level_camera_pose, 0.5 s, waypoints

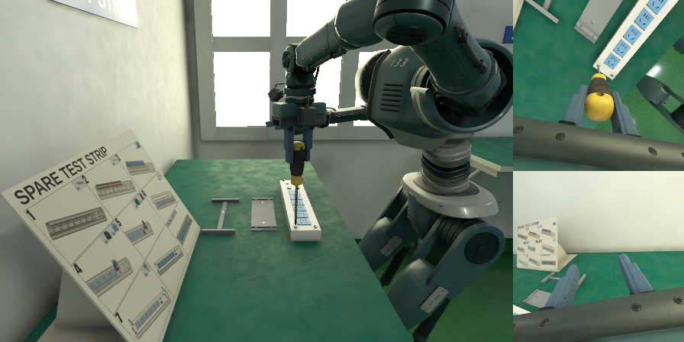R 60 198 1182, -90 6 -44, -44 2 90, 58. L 93 194 734, 0 100 0, 92 0 39, 32. Base. Camera 402, 0 30 96, 100 0 0
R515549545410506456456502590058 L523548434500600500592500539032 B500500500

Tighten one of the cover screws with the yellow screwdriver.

L523548433500600500509500600000
